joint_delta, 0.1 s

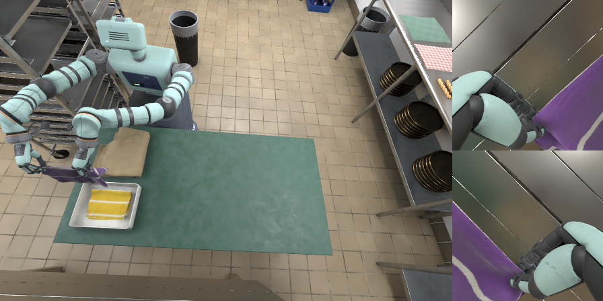R joints 107 44 -50 55 97 -85 48, 714 -140 399, 18 16 -97, 96 20 21, 0, tips 13 28 104, 17 41 105, 3 41 105. L joints 114 30 -57 53 86 -93 77, 696 18 401, 21 -11 -97, -98 -2 -21, 0, tips 12 -29 104, 18 -41 105, 5 -42 106. Torso joints 203. Base. Camera 877 523 1147, -43 0 -90, -15 99 7

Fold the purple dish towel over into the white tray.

R499501501502499500501499t502520492i500487494m501495497 L499499500500499500501501t503483493i497514493m499508496 B500500500
